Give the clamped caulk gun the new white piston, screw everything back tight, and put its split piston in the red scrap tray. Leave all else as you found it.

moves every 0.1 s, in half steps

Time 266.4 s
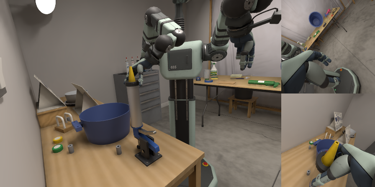C514 R492523394465587465428500570081t512493604i518587605m504588606r489585602e524449445 L590513368500600500428500431046t513490604i520431605m505432605r492466556e603454412

R496498504500460500500i500503499m500497500
R494500506500422498500
R492500508500404496500
R490500509500398498500i500501500
R492500506500398498500i500499500
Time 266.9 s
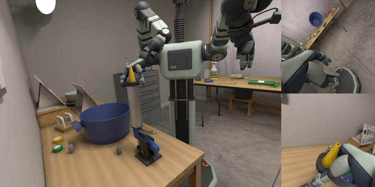C514 R492523395495587451401500510081t512493604i518590604m503585606r489586602e508437459 L590512369500600500428500431046t513490604i520431605m505432605r492466556e603454412

R492500502500398498500
R492500498500406498500
R494500498498412498500
R494498498498416498500
R494498500500414498500
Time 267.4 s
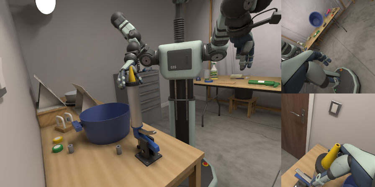C514 R492523395535587464428500431081t512493604i518589604m503585606r489586602e471442481 L589513368500600500428500431046t513490604i520431605m505432605r492466556e603454412

R494498498500420500500
R498498498498450500500i500499501
R500498500498480500500i500498501
Ri500497501
R504498502i500497501
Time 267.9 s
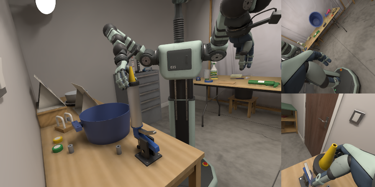C514 R491523395546587479459500409081t512493604i518587605m503585606r489586602e458452489 L589513368500600500428500431046t513490604i520431605m505432605r492466556e603454412

hold
hold
R498500502
R498500504
hold
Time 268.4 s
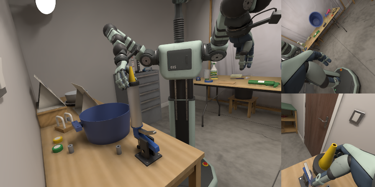C514 R491523395546587479459500409080t512493604i518585605m503585606r489586602e458452489 L589513368500600500428500431046t513490604i520431605m505432605r492466556e603454412

hold
hold
Rt500504500i500498500m500497500r500497500
Rt500505500i500496500m500496500r500496500
Rt500505500i500496500m500496500r500496500
Rt500504500i500496500m500496500r500496500
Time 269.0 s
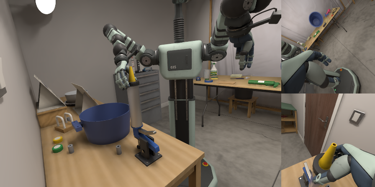C514 R491523395546587479459500409070t512498605i517581606m504581606r489581602e458452489 L589513368500600500428500431046t513490604i520431605m505432605r492466556e603454412

Rt500505500i500496500m500496500r500496500
Rt500505500i500496500m500495500r500495500
Rt500499500i500496500m500495500r500495500
Rt500499500i500496500m500495500r500495500
R502498500i500496500m500495500r500495500
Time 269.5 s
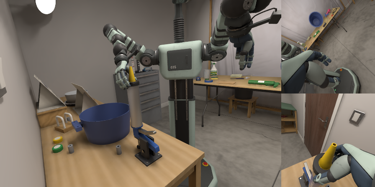C514 R491523395546587479459500409062t513499604i517574606m504574606r489574602e458452489 L589513368500600500428500431046t513490604i520431605m505432605r492466556e603454412

Ri500496500m500495500r500495500
Ri500496500m500495500r500495500
Ri500496500m500495500r500495500
Ri500496500m500499500r500495500
Ri500496500r500495500
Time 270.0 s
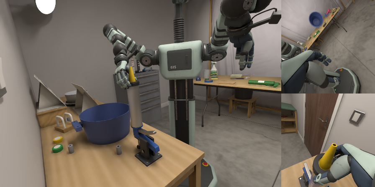C514 R491523395546587479459500409058t512499604i517569606m504569606r489566602e458452489 L589513368500600500428500431046t513490604i520431605m505432605r492466556e603454412

Ri500501500m500499500
Rt501513501i500495499m500496499
Rt501524499i500489498m500492498
Rt502531497i500484497m500490497
R502498504500514500500m500490498
R502498504500542502500t501530497i499483498m500488498r500499500
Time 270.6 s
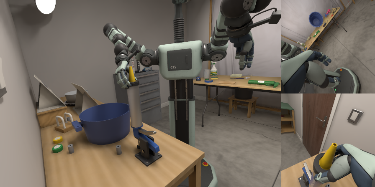C514 R491523395544586476452500412053t511503605i518568605m503569605r489564602e459451488 L589513368500600500428500431046t513490604i520431605m505432605r492466556e603454412

R504498504502560502500
R504498506500566502500t505529497i499483497
R502498504498552502500t507529497r500495499
R502500504498528500500
Rt512529497i498483497m500486496
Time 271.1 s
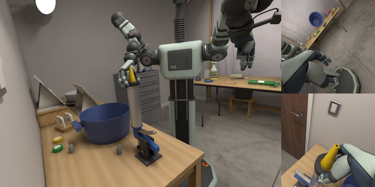C514 R491523395532587461422501438053t506503604i519567605m504570606r489563602e474440480 L590513368500600500428500431046t513490604i520431605m505432605r492466556e603454412

hold
Rt514529497
R502498506500524502500e524496471
R504498506500560502500t514530497e580480433
R506498506500568504500
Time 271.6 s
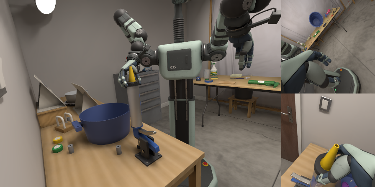C514 R491523394522587455409501458052t509503604i520566606m504570606r489564602e481438474 L589513368500600500428500431046t513490604i520431605m505432605r492466556e603454412

R506496506498544504500t515530497i497484497
hold
R499496514t506525496m499485496
Rt501523497
R501496514502520498500
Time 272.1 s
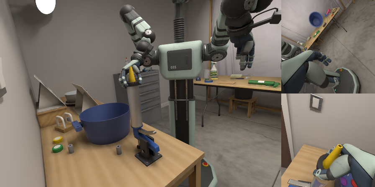C514 R492523393515586452405499470046t519508605i519565606m504570606r488565602e490436468 L589513368500600500428500431046t513490604i520431605m505432605r492466556e603454412

R503496514504556498500t498523497r502493499
R505496516502568500500
R505496520502544500500t498524496i498489497m499488497r501495499
Rm499489497r500495499
Rr500496499
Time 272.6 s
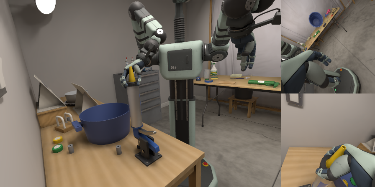C514 R492523392499586449400500501039t516514605i519561605m505570606r489570602e503437461 L589513367500600500428500431046t513490604i520431605m505432605r492466556e603453413

R502496528502506500500
hold
hold
Rt499510499i499495499m499493499r500497500
Rt500501500i500499500m500499500r500499500
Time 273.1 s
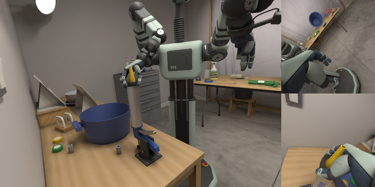C514 R492524392499586449400500502040t517514605i520563605m506571607r489571602e504437460 L589513367500600500428500431046t513490604i520431605m505432605r492466556e603453413

Rt500499500i499500500m499500500r500501500
Ri499500500m499500500
Rt498500500r500501500
Rt497501500i498497499m500499499r500501500
Rt496498500i498499499m500502499r500504500
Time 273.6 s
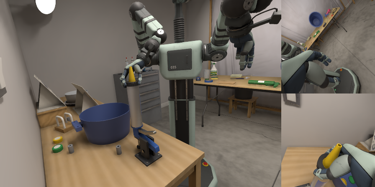C514 R492523394498586449400500504049t519510605i521568606m506575607r489573602e504437461 L589513368500600500428500431046t513490604i520431605m505432605r492466556e603454413

Rt494494499i498506499m499505498r500507500
Rt492489499i497511500m498509498r500510500
R501498510t493486499i497515500m498510499r500511500
Rt497487499i497513499m499510500r500510500
Rt500491499i499509499r500507500
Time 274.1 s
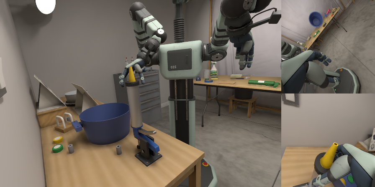C514 R492523395498586450400500504081t511493604i517586605m504588605r489588602e504437461 L589513369500600500428500431046t513490604i520431605m505432605r492466556e603454412

Rt502495499
hold
hold
hold
hold
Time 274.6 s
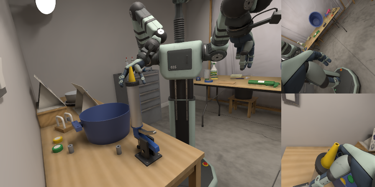C514 R492523395498587450400500504081t513489603i517589604m504589605r489590602e504437461 L590513368500600500428500431046t513490604i520431605m505432605r492466556e603454412

hold
hold
hold
R500482502
R500446502
R500418502
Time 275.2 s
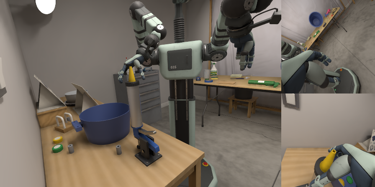C514 R492516395498587450400500504081t513489603i517589604m504589605r489590602e504435464 L589513368500600500428500431046t513490604i520431605m505432605r492466556e603454412

R500410504e497478546
R496412504500496500500e491482547
R484420509502488500500
R473436516504472502500e443492559
R457456524506448504500e378516567
